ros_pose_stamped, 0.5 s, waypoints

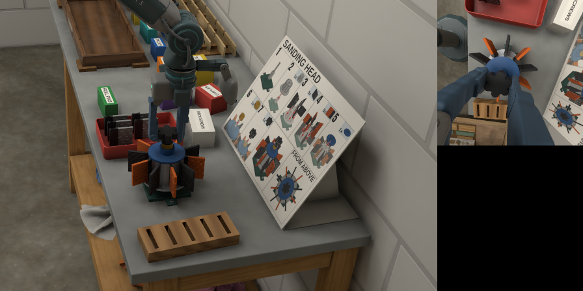R 672 -47 144, 0 1 -100, 99 -12 -1, 42. Camera 291 -1296 993, 30 78 -55, 95 -31 8
pose: {position: {x: 0.6719, y: -0.0471, z: 0.1440}, orientation: {x: -0.750, y: -0.661, z: 0.000, w: 0.004}}
gripper: {position: 0.0418}

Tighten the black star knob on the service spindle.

pose: {position: {x: 0.6585, y: -0.0668, z: 0.1445}, orientation: {x: -0.986, y: -0.165, z: 0.001, w: -0.003}}
gripper: {position: 0.0327}
